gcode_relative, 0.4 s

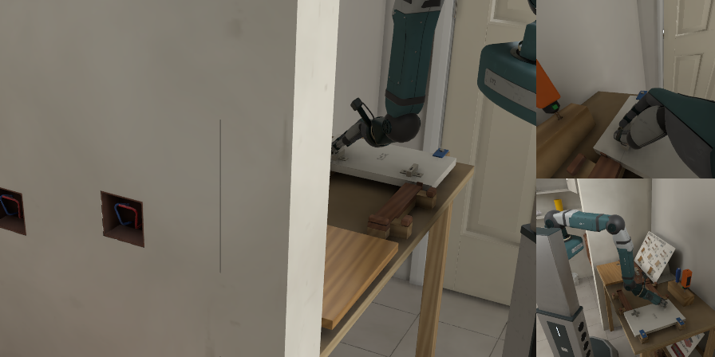R 124 -600 65, 57 -54 -61, -70 -72 -2, 1, tips 15 35 124, 16 58 125, 6 44 71. Base. Camera 1018 1067 825, -37 -84 -41, -92 39 2

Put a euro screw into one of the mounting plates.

G91 G1 X2.3 Y-1.3 Z-2.9 A0.0 B0.0 C0.0 S0.1
